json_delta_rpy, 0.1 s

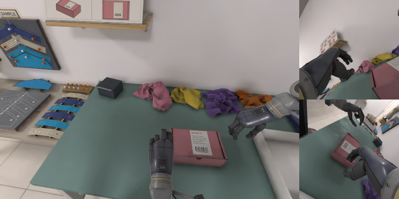R 493 -297 936, 0 0 -100, -9 100 0, 36, tips 15 21 124, 24 72 125, 6 73 126, -10 40 66, -21 39 60. L 424 -3 951, 86 7 -50, -50 -4 -87, 21, tips 15 -29 124, 24 -65 125, 6 -64 125, -10 -40 66, -21 -39 59. Base. Head 8 42. Camera 115 10 1422, 74 10 -67, 14 -99 0

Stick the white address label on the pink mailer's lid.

{"right": {"position": {"x": -6.9, "y": 18.1, "z": -3.7}, "rotation": {"roll": 0.1, "pitch": 0.1, "yaw": -0.5}}}
